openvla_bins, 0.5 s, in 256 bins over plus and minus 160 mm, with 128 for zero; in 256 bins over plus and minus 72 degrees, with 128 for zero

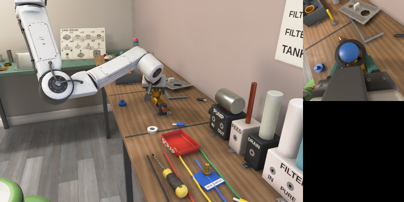R 22 -49 1114, 11 35 93, 99 4 -13, 57. Camera 497, -1 -91 -41

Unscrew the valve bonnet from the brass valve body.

130 128 127 129 202 162 154
